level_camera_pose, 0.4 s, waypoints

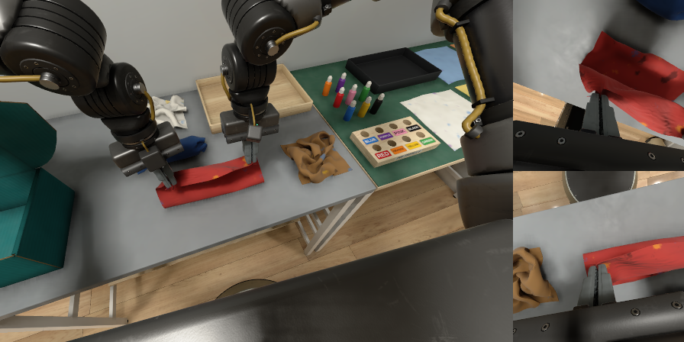R -14 396 317, 0 99 -13, -94 -5 -34, 2. L -191 395 251, 9 99 -10, 84 -2 54, 2. Base. Head -14 55. Camera 515, 0 82 57, 100 0 0
R497599329500599487406495466002 L452599313509599490584498554002 B500500500 E500500

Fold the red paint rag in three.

R493600339502598481406495466004 L449600322511598485584499554004
